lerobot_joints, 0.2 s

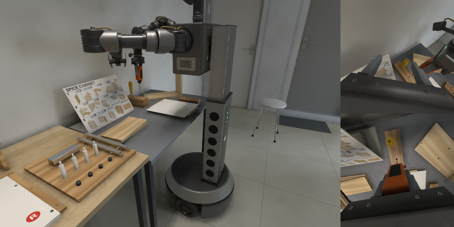R joints 107 -3 -109 86 -69 18 -4, 514 24 1003, 0 5 -100, 7 -100 -5, 42. L joints 94 53 -95 122 -36 -18 -74, 581 161 1082, 58 -58 -57, -71 -71 0, 80. Torso joints 756. Base. Camera -389 1130 1279, 46 -79 -40, -87 -49 -3
{"right_j1.pos": 107.4, "right_j2.pos": -3.3, "right_j3.pos": -108.6, "right_j4.pos": 86.0, "right_j5.pos": -68.8, "right_j6.pos": 18.4, "right_j7.pos": -3.9, "right_grip.pos": 38, "left_j1.pos": 94.3, "left_j2.pos": 52.6, "left_j3.pos": -94.5, "left_j4.pos": 121.6, "left_j5.pos": -35.7, "left_j6.pos": -18.3, "left_j7.pos": -74.5, "left_grip.pos": 73, "t1.pos": 756.2, "forward.pos": 0.0, "left.pos": 0.0, "turn_left.pos": 0.0}

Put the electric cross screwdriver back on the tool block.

{"right_j1.pos": 106.7, "right_j2.pos": -7.0, "right_j3.pos": -111.4, "right_j4.pos": 81.9, "right_j5.pos": -68.5, "right_j6.pos": 19.8, "right_j7.pos": -2.3, "right_grip.pos": 29, "left_j1.pos": 94.5, "left_j2.pos": 51.9, "left_j3.pos": -94.5, "left_j4.pos": 121.5, "left_j5.pos": -36.0, "left_j6.pos": -18.6, "left_j7.pos": -74.0, "left_grip.pos": 73, "t1.pos": 756.1, "forward.pos": 0.0, "left.pos": 0.0, "turn_left.pos": 0.0}
